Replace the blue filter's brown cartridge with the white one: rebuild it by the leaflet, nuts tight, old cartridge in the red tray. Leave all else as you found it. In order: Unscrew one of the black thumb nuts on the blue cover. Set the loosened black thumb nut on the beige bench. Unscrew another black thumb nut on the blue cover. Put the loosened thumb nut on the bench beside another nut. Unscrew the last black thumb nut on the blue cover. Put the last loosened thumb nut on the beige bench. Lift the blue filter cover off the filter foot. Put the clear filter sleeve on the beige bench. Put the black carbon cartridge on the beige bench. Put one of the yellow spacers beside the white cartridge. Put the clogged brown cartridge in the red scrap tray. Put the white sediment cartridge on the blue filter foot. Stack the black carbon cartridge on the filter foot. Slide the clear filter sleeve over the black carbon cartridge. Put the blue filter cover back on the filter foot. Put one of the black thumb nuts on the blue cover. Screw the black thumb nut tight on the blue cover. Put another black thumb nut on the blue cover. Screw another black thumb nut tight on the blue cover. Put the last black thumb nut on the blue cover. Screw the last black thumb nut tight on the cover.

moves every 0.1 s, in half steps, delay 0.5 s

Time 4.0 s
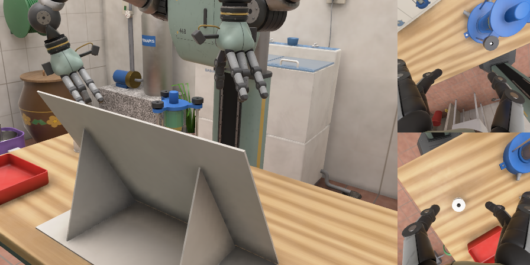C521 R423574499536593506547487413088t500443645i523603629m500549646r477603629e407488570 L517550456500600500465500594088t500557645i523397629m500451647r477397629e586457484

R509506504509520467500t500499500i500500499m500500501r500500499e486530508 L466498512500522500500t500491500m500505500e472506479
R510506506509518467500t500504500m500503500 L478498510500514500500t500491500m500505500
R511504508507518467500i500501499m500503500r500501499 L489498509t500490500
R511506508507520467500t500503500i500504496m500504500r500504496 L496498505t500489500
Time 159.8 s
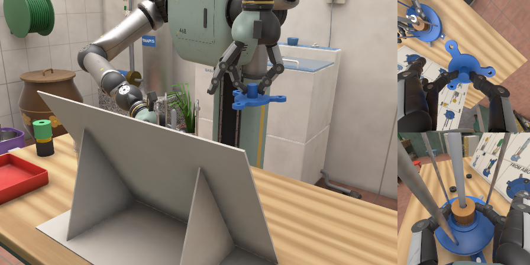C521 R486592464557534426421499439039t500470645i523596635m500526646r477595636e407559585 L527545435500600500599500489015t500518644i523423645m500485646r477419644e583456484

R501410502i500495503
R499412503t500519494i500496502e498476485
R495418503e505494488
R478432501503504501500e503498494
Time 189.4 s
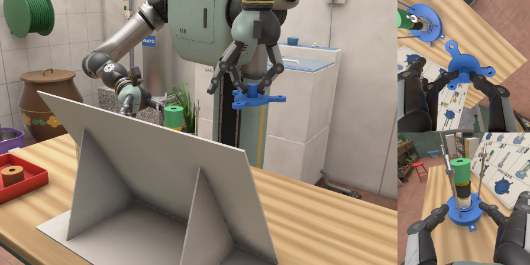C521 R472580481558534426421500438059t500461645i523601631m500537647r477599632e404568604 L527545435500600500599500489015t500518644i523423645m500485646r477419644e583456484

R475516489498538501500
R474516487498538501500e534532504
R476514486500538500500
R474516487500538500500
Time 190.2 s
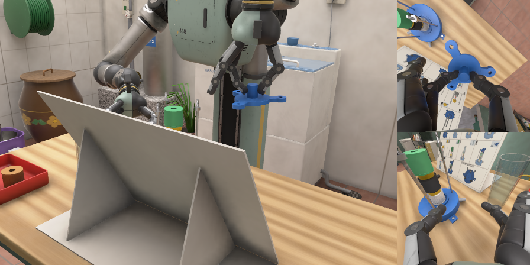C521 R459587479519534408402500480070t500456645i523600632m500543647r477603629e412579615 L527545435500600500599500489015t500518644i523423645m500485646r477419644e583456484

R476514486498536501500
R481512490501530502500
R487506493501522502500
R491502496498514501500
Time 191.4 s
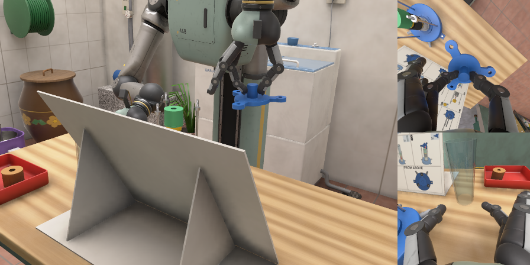C521 R446595472465534413407500538070t500456645i523600632m500543647r477603629e432589601 L527545435500600500599500489015t500518644i523423645m500485646r477419644e583456484

R494508490
R486514476
R480518463e502494478
R476514454500500500500e503490469
R478508448e507488464
R480504456500500500500e508490468
R486500467t500502500i500503498m500498500
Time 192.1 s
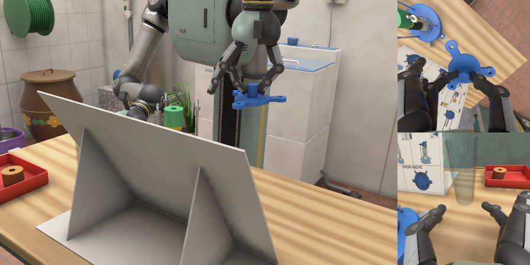C521 R445596471465534413407500538070t500456645i523600632m500543647r477603629e433589600 L527545435500600500599500489015t500518644i523423645m500485646r477419644e583456484

R489498481t500506500m500495500
R495498491t500509500m500491500
R497498499t500510500m500490500
Rt500506500i500499501m500492499r500499502
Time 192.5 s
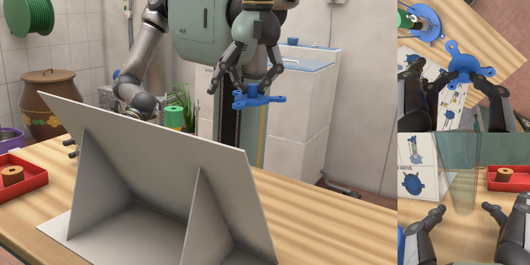C521 R440599460464534413407500538070t500456645i523600632m500543647r477603629e434587594 L527545435500600500599500489015t500518644i523423645m500485646r477419644e583456484

R501498502t500499500i500501500m500499500r500500501
Rt500507499i500498501m500489498r500498502
Rt500515497i500496504m500476494r500494505
Rt500523494i500493506m500467489r500493506
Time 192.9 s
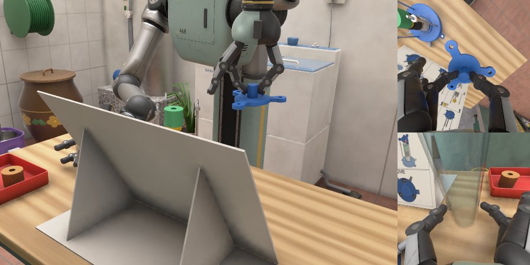C521 R438600455464534413407500538062t500459645i523602630m500539647r477603629e435586591 L527545435500600500599500489015t500518644i523423645m500485646r477419644e583456484

R499490503i500493505r500494505
R500480504t500524494i500493505m500467489r500495503
R502460508500496500500t500523494i500494504r500496503
R505444513500490500500i500493504r500497502e476494511
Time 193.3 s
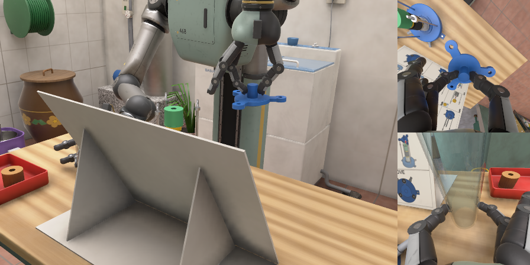C521 R438600455464534413407500538054t500463645i523602629m500535646r477602629e435586591 L527545435500600500599500489015t500518644i523423645m500485646r477419644e583456484

R509428525500480500500t500522495i500493504m500468490r500495503e466494526
R513416532500472500500i500493504r500497502e469498538
R515410540499468498500i500493504r500497502e476502539
R519412542499464498500i500494503r500497502e483504532
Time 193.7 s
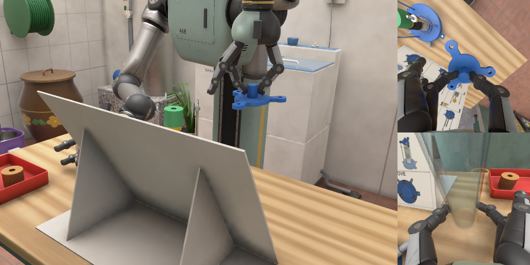C521 R438598455464534413407500538051t500464644i523593637m500533646r477593637e434586591 L527545435500600500599500489015t500518644i523423645m500485646r477419644e583456484

R524416539500460500500t500521495m500469490r500498501e489500513
R533422534500460500500e488490491
R549436523500460500500i500497501e486480471
R566446511500458500500r500499501e486472455
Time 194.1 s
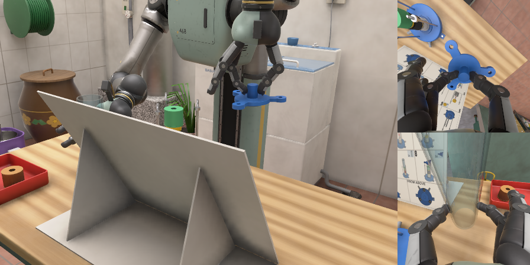C521 R440584459476535409403500525051t500465644i523586641m500533646r477588641e428585596 L527545435500600500599500489015t500518644i523423645m500485646r477419644e583456484

R581456501502458499500e490468446
R588462494502460499500e494464439
R594462491502460499500r500503498
R592464492502460499500
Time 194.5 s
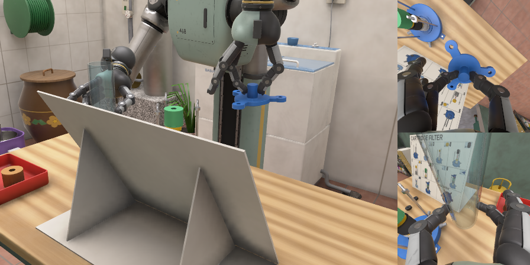C521 R446566467501534406400500498051t500465644i523580644m500533646r477585642e425585599 L527545435500600500599500489015t500518644i523423645m500485646r477419644e583456484

R583466493499462498500
R572470494499468498500
R554476498500476500500
R534482499500484500500
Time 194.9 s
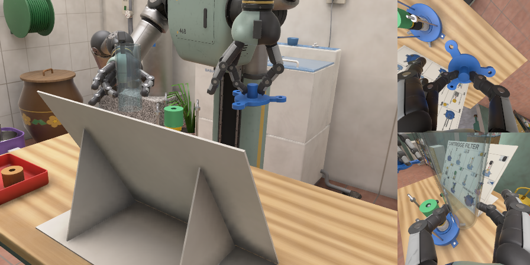C521 R463557467529534410405499469051t500465644i523577645m500533646r477585643e423579589 L527545435500600500599500489015t500518644i523423645m500485646r477419644e583456484

R517490502500492500500
R505496502
hold
hold
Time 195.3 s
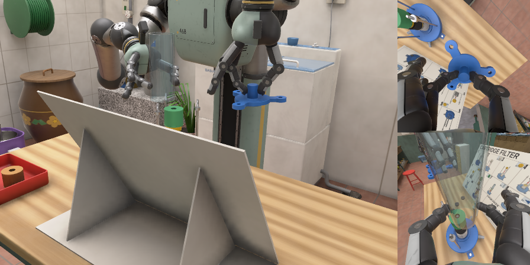C521 R481550465552534422416500445051t500465644i523577645m500533646r477586642e425572577 L527545435500600500599500489015t500518644i523423645m500485646r477419644e583456484

hold
hold
hold
R500500504
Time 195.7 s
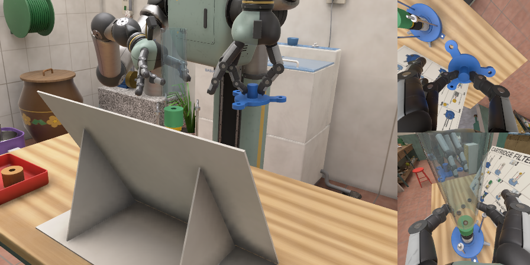C521 R486548465557535426421500439051t500465644i523577645m500533646r477586642e425569573 L527545435500600500599500489015t500518644i523423645m500485646r477419644e583456484

R499506503
R499516503
R499526503
R499530503
R499532503
R500534504
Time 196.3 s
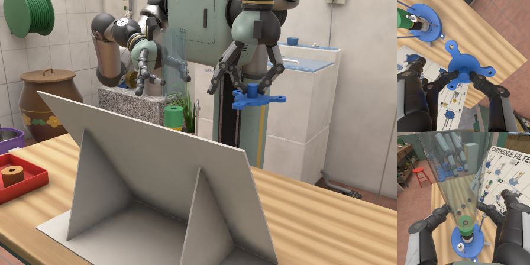C521 R486549465557535426421500439051t500465644i523577645m500533646r477586642e425569574 L527545435500600500599500489015t500518644i523423645m500485646r477419644e583456484

R500536504
R500544504
R499550503
R499560503
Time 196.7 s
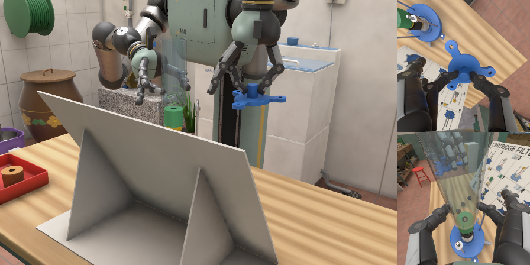C521 R486555465557535426421500439051t500465644i523577645m500533646r477586642e426572576 L527545435500600500599500489015t500518644i523423645m500485646r477419644e583456484

R499566503
R501572502
R501572502
R499562503
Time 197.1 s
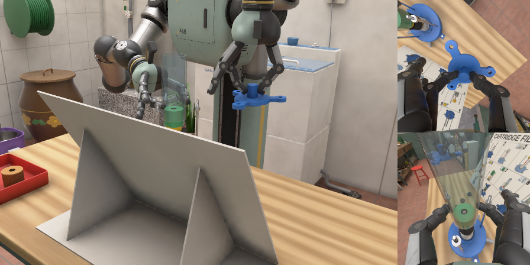C521 R486564465557535426421500439051t500465644i523577645m500533646r477586642e428576580 L527545435500600500599500489015t500518644i523423645m500485646r477419644e583456484

R500550504
R499528503498500501500
R501514502
hold
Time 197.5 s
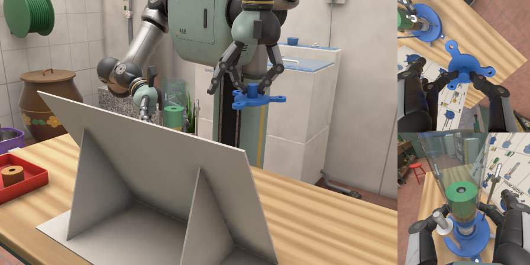C521 R486579464557535426421500439051t500465644i523577645m500533646r477586642e431582586 L527545435500600500599500489015t500518644i523423645m500485646r477419644e583456484

hold
hold
hold
hold
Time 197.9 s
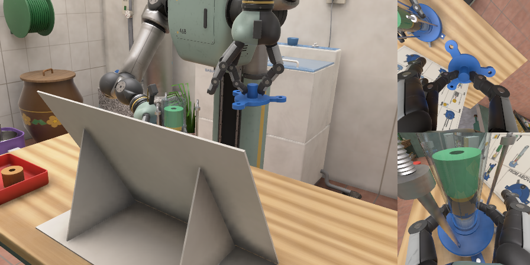C521 R486588464557534425421499439051t500465644i523577645m500533646r477586642e433585590 L527545435500600500599500489015t500518644i523423645m500485646r477419644e583456484

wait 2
R500500504
hold
R498504505
R498506505e494496501
R499506503
R501504502
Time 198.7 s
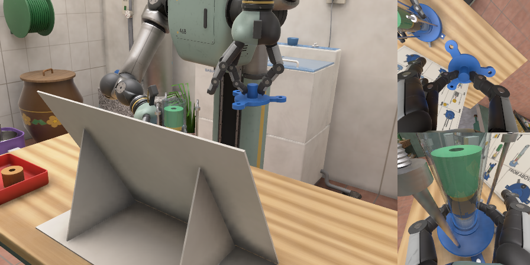C521 R486589464557534425421499439051t500465644i523577645m500533646r477587642e434585590 L527545435500600500599500489015t500518644i523423645m500485646r477419644e583456484

R501504502
R500504504
R500504504
R499504503
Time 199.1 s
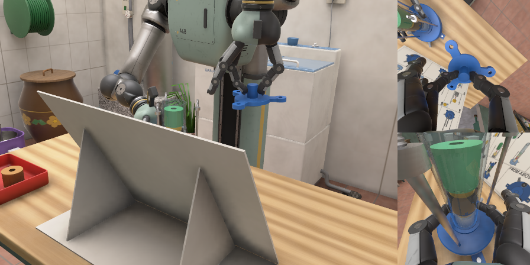C521 R486590465557534425421499439051t500465644i523577645m500533646r477587642e433585590 L527545435500600500599500489015t500518644i523423645m500485646r477419644e583456484

hold
R499500503
hold
hold
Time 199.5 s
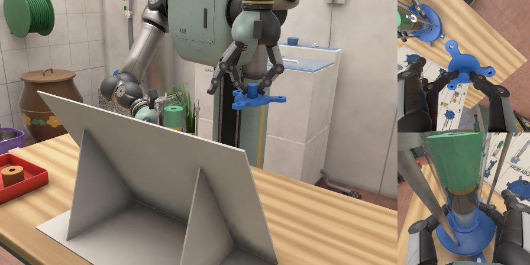C521 R486592465557534425421499439051t500465644i523577645m500533646r477587642e433586591 L527545435500600500599500489015t500518644i523423645m500485646r477419644e583456484

R499500503500498500500t500511498m500484497r500501499
R499500503500496500500t500501500m500499500r500501500
Rt500499500m500501500
Rr500501499
Rt500499500
Rt500499500i500502499m500501500
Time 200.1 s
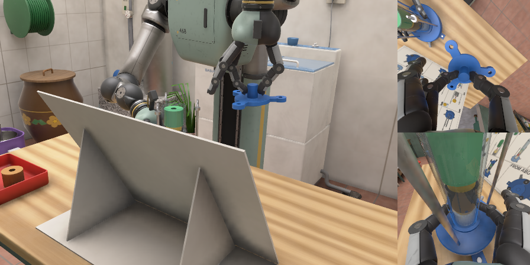C521 R486592465557534425421499439051t500465644i523577645m500533646r477587642e433586591 L527545435500600500599500489015t500518644i523423645m500485646r477419644e583456484

R497498506t500495500i500503499m500505500r500503499
R492498514t500491500i500513493m500509500r500509494 L498496505
R482496526t500493500i500514492m500507500r500511492 L490496510
R473498538t500496500i500514492r500509493 L478496519
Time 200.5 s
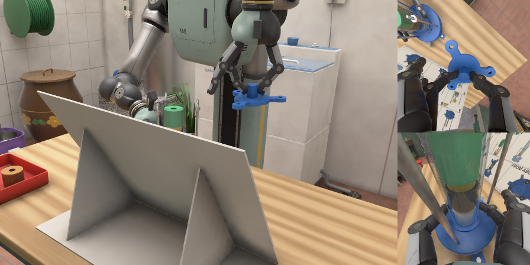C521 R486592465558534426422500438055t500463645i523577645m500535646r477586642e433585590 L527545435500600500599500489015t500518644i523423645m500485646r477419644e583456484

R467498548i500512492m500501500r500506495 L458498532
R463498553i500510492 L438498546
R461498554i500507494r500504497 L422498557
R458498553r500505496 L411498566
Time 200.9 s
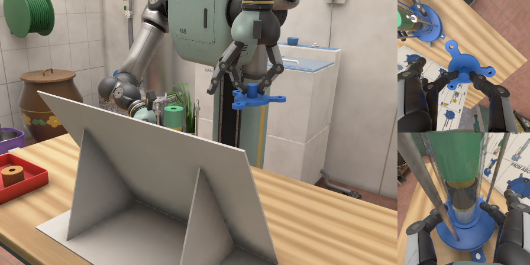C521 R484592466558534426422499438066t500458645i523584642m500541646r477591639e432585592 L527545435500600500599500489015t500518644i523423645m500485646r477419644e583456484

R456494557 L409500567e448496481
R454490562r500504497 L411504566e447504475
R451484568i500501499r500504496 L418508559e446512468
R448478570 L429512553e449512469
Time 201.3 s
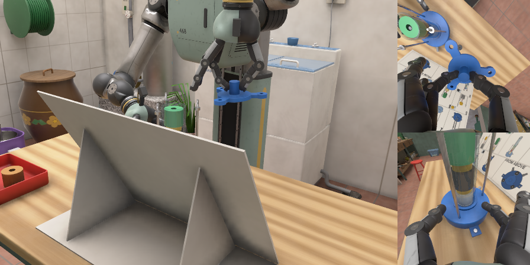C521 R477592476558534426422499438070t500456645i523599632m500543646r477595636e428587600 L516545443501600500599499489015t500518644i523423645m500485646r477419644e579455483

R451478568499500498500r500504497 L449514540e459508479
R458480560499502498500 L468510525
R471486543 L486504512
R482490526r500501499
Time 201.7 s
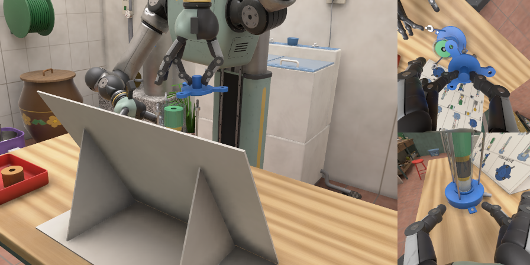C521 R467591489558534426422499438070t500456645i523602630m500543646r477600632e423587612 L497546456501600500599499489015t500518644i523422645m500485646r477419644e568453479

R491496512
R497498504
hold
hold
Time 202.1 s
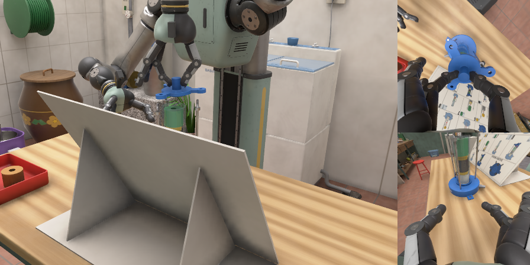C521 R457587502557534425421499439070t500456645i523603629m500543646r477602630e417585626 L487549463501600500599499489015t500518644i523422645m500485646r477419644e559455475

hold
hold
hold
hold
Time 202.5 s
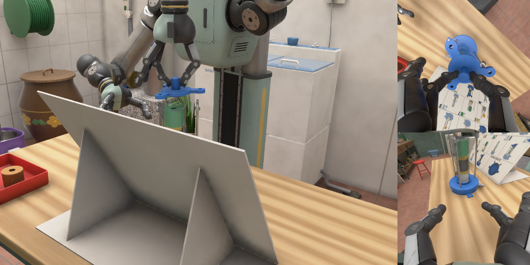C521 R455586504558534426421500439070t500456645i523603629m500543646r477603629e416584629 L487549463500600500599500489015t500518644i523422645m500485646r477419644e559455475

hold
L501500502499500503500
L499504503498502505500
L497508504498504505500
L497512504498504505500
L499518503500502504500
L501522502
L501522502
L499520503
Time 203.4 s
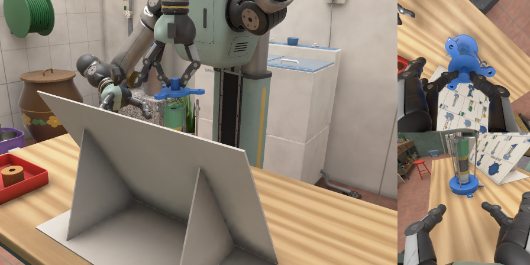C521 R455586504558534426421500439070t500456645i523603629m500543646r477602629e416584629 L487549463498600500599502489015t500518644i523422645m500485646r477419644e560456474

L499514503
L502508503
hold
L501500502
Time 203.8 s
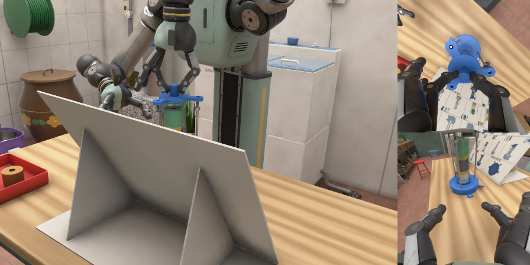C521 R455586504558534426421500439070t500456645i523603629m500543646r477602629e416584629 L486553463496600500599504487015t500518644i523422645m500485646r477419644e561458473

hold
L501500502
Lt500486495m500523489
Lt500495498m500508497
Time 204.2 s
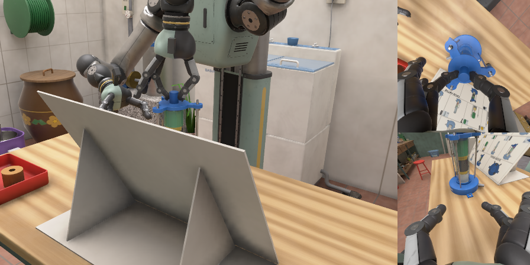C521 R455586504558534426421500439070t500456645i523603629m500543646r477602629e416584629 L486557463496600500599504487015t500518644i523422645m500485646r477419644e560459471

L501500502500498500500t500501500m500500501
Lm500499500
Lt500501500
L501494502t500501500m500500499
L500486500500502500500t500503500i500498499m500497499r500499499
L501478490500504500500t500508500i500491496m500492499r500492495
L504474475500506500500t500509500i500487493m500491500r500487492
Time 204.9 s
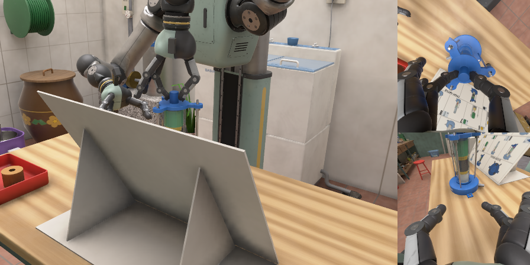C521 R455586504558534426421500439070t500456645i523603629m500543646r477602629e416584629 L486557464496600500599504487017t500519644i523422645m500484646r477419644e560459471

L509478449499508498500t500506501i500483490m500494501r500486492
L511484425499512498500t500502501i500484490r500487491
L513492408499514498500i500488491r500490492
L516502402499516498500i500493494r500493494e481516483
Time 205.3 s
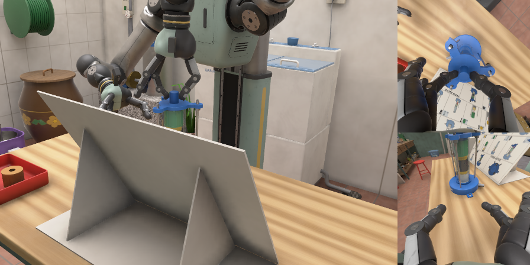C521 R455586504558534426421500439070t500456645i523603629m500543646r477602629e416584629 L486556463496600500599504487021t500521644i523422645m500482646r477419644e561459472

L523518409499516498500i500496497e487532473
L533538424499516498500
L543558442497516499500r500499499
L550572454497516499500r500499499
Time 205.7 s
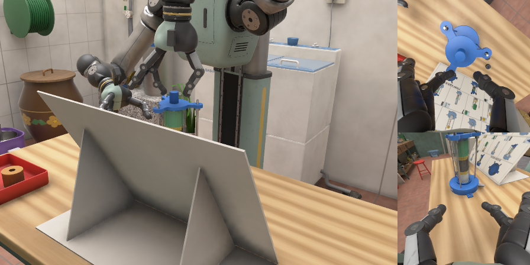C521 R455586504558534426421500439070t500456645i523603629m500543646r477602629e416584629 L487552452496600500598504481036t500528645i523405635m500474647r477405636e560458473

L554580461497516499500
L555584463497516499500
L554586465499516498500
L552584466499516498500
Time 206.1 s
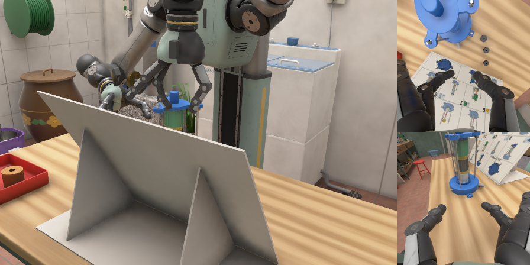C521 R455586504558534426421500439070t500456645i523603629m500543646r477602629e416584629 L492556433497600501595503469035t500527645i523397629m500474647r477399630e558463468

L547576469497514499500
L537568477497510499500
L524554486499506498500e486520487
L512538493
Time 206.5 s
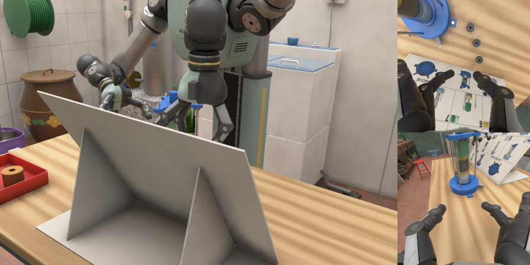C521 R455586504558534426421500439070t500456645i523603629m500543646r477602629e416584629 L503573423498600500591502458035t500527645i523398629m500474647r477398629e561471463

L504522500498502501500
L499510503
L500502504
hold
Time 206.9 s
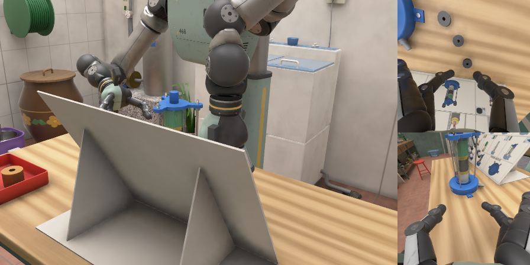C521 R455586504558534426421500439070t500456645i523603629m500543646r477602629e416584629 L513591415500600500586501449035t500527645i523398629m500474647r477398629e562479459

hold
hold
L501498502
hold
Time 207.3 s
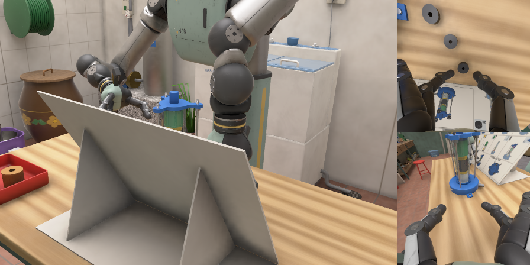C521 R455586504558534426421500439070t500456645i523603629m500543646r477602629e416584629 L515597414500600500585500447035t500527645i523398629m500474647r477398629e561481458

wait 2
L498508501
L498520501
L497528499
L500528500t500498500m500502500
L501522502t500494500m500505500
L501514502m500505500
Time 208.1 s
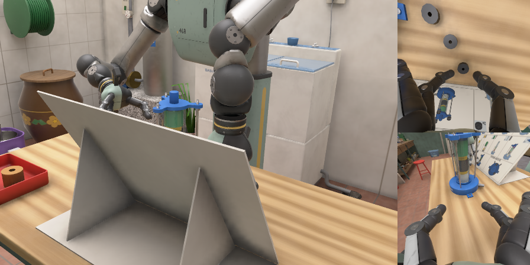C521 R455586504558534426421500439070t500456645i523603629m500543646r477602629e416584629 L515597414500600500585500447035t500527645i523398629m500474647r477398629e561481458

Lt500494500m500505500
Lt500495500m500505500
Lt500495499m500508498r500501501
Lt500490497i500504503m500515495r500505504
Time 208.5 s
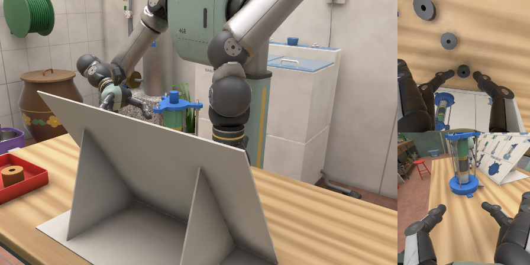C521 R455586504558534426421500439070t500456645i523603629m500543646r477602629e416584629 L515603414500600500585500447035t500527645i523398629m500474647r477398629e559484456

Lt500486495i500507506m500520492r500506505
Lm500518493r500506505
L500494504t500486495i500506505m500518493r500506505
L500486504i500506505r500506505
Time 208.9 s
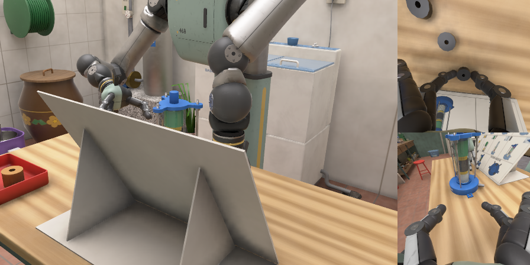C521 R455586504558534426421500439070t500456645i523603629m500543646r477602629e416584629 L515605414500600500585500447024t500522645i523398629m500480647r477398629e558486456

L497470506500496500500i500506505r500507505
L493456508500492500500t500488495r500507504
L487446514500484500500t500488496i500503502r500507504
L484440520500476500500m500517494r500507504
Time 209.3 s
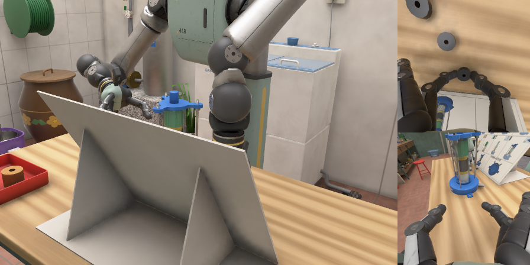C521 R455586504558534426421500439070t500456645i523603629m500543646r477602629e416584629 L515605414500600500585500447020t500520645i523403634m500482646r477403633e558486456

L478436526499470498500m500518493r500507504
L475434530499466498500i500499499r500506503
L472432532502464499500m500517493
L472434532502464499500r500503501
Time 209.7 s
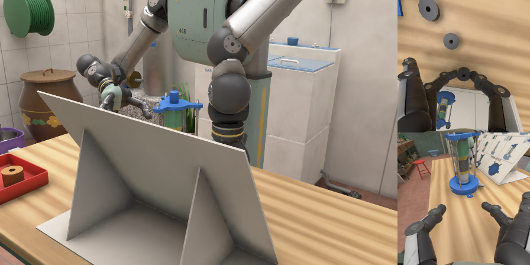C521 R455586504558534426421500439070t500456645i523603629m500543646r477602629e416584629 L514600414499600500586500450020t500520645i523410639m500482646r477411639e560483457

L474434531500464500500
L472434532500464500500
L468438534500464500500
L466444537500464500500
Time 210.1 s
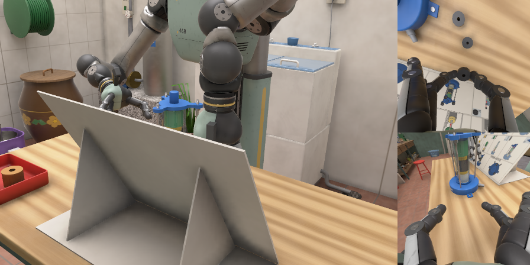C521 R455586504558534426421500439070t500456645i523603629m500543646r477602629e416584629 L509587419500600499595500469020t500520645i523413641m500482646r477418644e562477460

L463450541500464500500
L459458546502464499500
L456462549502464499500
L455464550500466500500
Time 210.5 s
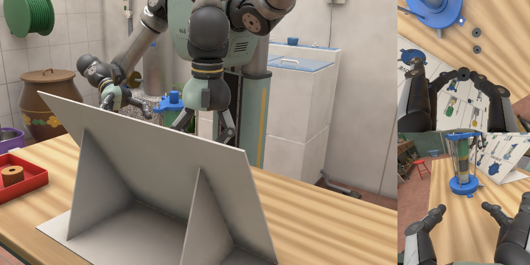C521 R455586504558534426421500439070t500456645i523603629m500543646r477602629e416584629 L503573425500600500600500496020t500520645i523416643m500482646r477421645e563472463

L453466551500464500500
L453466551500464500500
L459470546500468500500
L465472540500472500500
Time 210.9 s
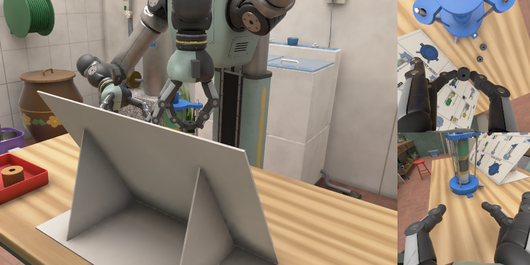C521 R455586504558534426421500439070t500456645i523603629m500543646r477602629e416584629 L495562434500600500597500523020t500520645i523416643m500482646r477421645e560467465

L477480529500480500500
L486488517500488500500
L493494508
hold
